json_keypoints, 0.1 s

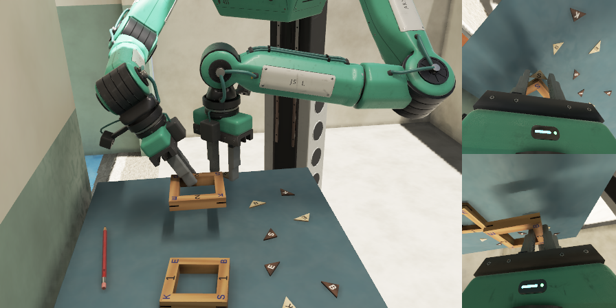R 567 181 89, -35 36 -87, -72 -69 1, 17. L 511 221 90, 1 0 -100, 1 100 0, 39. Camera 1088 721 492, -69 -58 -43, -63 78 -3
{"right": {"points": [609.1, 138.7, 192.7, 580.2, 194.1, 88.6, 554.0, 168.8, 88.8]}, "left": {"points": [509.8, 220.6, 210.1, 511.0, 250.4, 90.3, 510.2, 191.7, 90.0]}}

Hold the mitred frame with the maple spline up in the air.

{"right": {"points": [608.8, 138.9, 192.5, 573.9, 188.5, 88.5, 559.5, 174.6, 88.6]}, "left": {"points": [509.8, 220.9, 211.3, 511.3, 246.8, 91.3, 510.6, 195.7, 91.2]}}
